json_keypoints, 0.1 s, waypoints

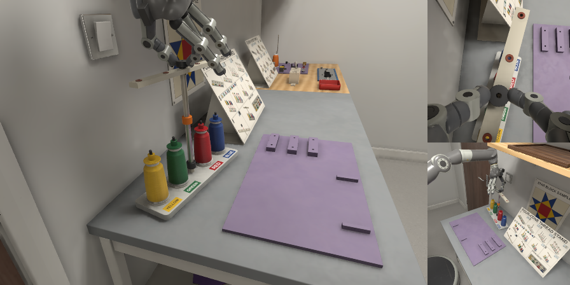R 797 -38 321, 2 -51 -86, -100 -3 0, 21, tips 0 -23 175, 30 97 175, 0 21 178, -30 99 175. Base. Camera 511 503 404, 33 -83 -44, -94 -35 -4
{"arm": {"points": [794.8, 23.1, 424.1, 817.2, -37.7, 321.1, 776.6, -39.0, 321.0], "thumb": [0.0, -23.0, 175.1], "index": [30.3, 97.3, 175.3], "middle": [0.0, 20.9, 177.9], "ring": [-30.3, 98.7, 174.8]}, "base": [0.0, 0.0, 0.000]}

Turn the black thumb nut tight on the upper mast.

{"arm": {"points": [794.6, 24.2, 424.3, 819.2, -36.6, 321.2, 773.5, -37.8, 321.1], "thumb": [0.0, -26.5, 175.3], "index": [30.3, 98.0, 174.5], "middle": [0.0, 24.4, 178.2], "ring": [-30.3, 100.2, 173.5]}}
